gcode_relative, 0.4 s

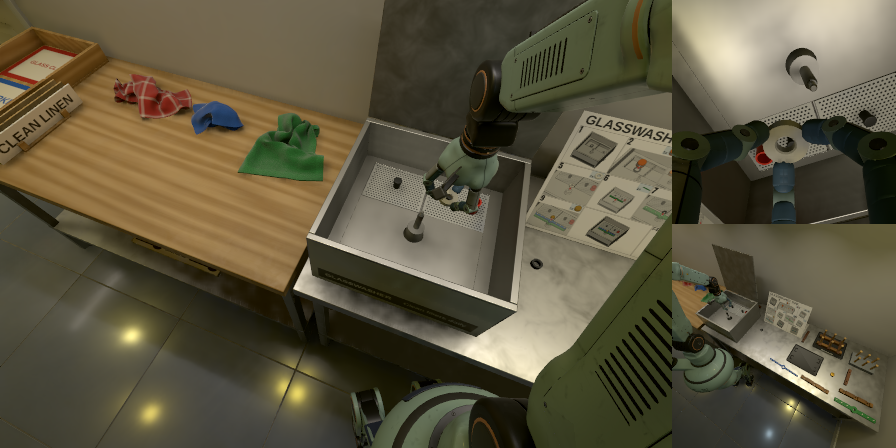R 385 -75 232, 9 -4 -100, 98 16 8, 30, tips 0 -22 146, 21 12 146, -20 11 146. Base. Head -8 58. Camera 40 200 736, 52 -7 -85, -14 -99 0

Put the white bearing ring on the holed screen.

G91 G1 X10.0 Y31.5 Z-12.9 A1.1 B4.3 C0.5 S15.1
